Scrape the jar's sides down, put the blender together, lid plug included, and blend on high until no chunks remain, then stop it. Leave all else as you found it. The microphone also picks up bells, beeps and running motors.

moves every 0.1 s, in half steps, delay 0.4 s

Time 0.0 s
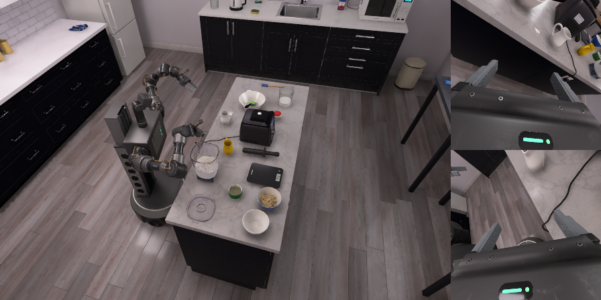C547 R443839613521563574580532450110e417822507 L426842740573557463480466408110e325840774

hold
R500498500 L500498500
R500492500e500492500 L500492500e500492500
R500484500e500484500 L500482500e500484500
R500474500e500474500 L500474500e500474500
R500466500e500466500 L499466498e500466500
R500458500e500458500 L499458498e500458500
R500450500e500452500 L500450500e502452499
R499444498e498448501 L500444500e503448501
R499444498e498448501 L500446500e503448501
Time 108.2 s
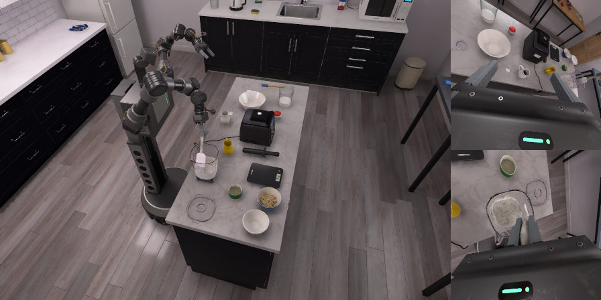C547 R459787539506587452472455415012e409697541 L466762727567557452467466412110e371761775

R495530492
R496530490
R497530492
R498532494
R498532494
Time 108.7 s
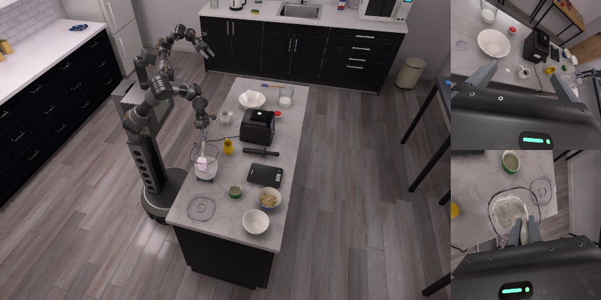C547 R459796540506588452472455415012e415701540 L466763728567557452467465412110e371761775

R496538490
R498546489e525522510
R501544490
R500538496
R498528504
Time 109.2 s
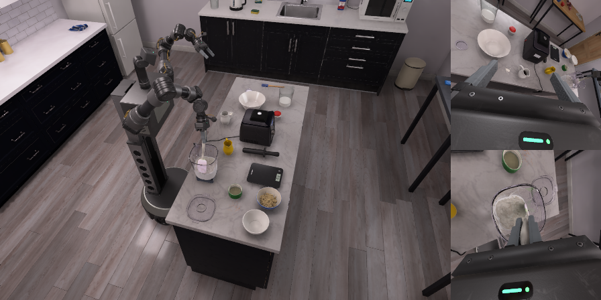C547 R459802541506586450473453416012e419705542 L466763728567557452467465412110e371761775

R504498526
R512466545
R511432540498500501500
R503414519
R498408501
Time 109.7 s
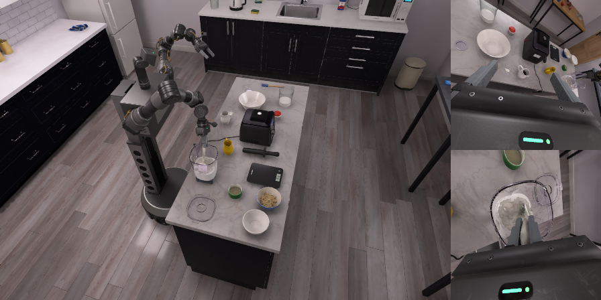C547 R459810541505587450472454416012e423708542 L466762727567557452467466412110e371761775

R497412492e448456507
R497424488e453464508
R499440487e463472505
R499464491
hold
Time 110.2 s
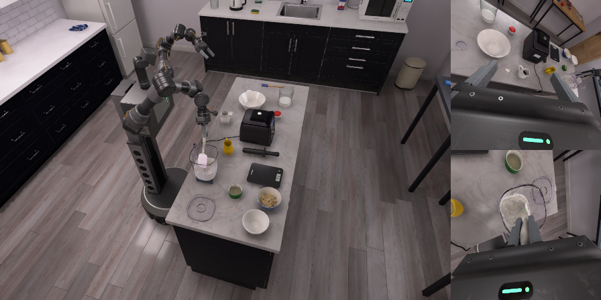C547 R461790547505586449473452416012e414700549 L466762727567557452467466412110e371761775

hold
hold
hold
R492494491505510497500
R485490484512520493500
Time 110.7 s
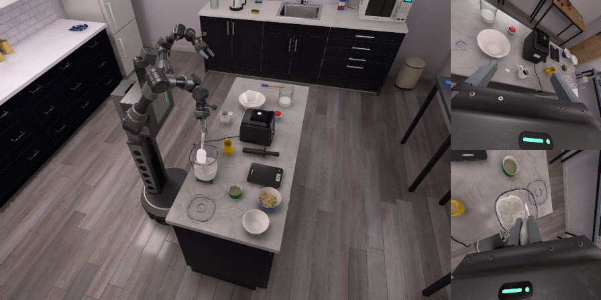C547 R461782545505586449473452416012e409696549 L466762727567557452467466412110e371761775

R479488478515528490500
R477488474517528489500
R480488475516528492500
R480490475515524493500
R475500461508516495500
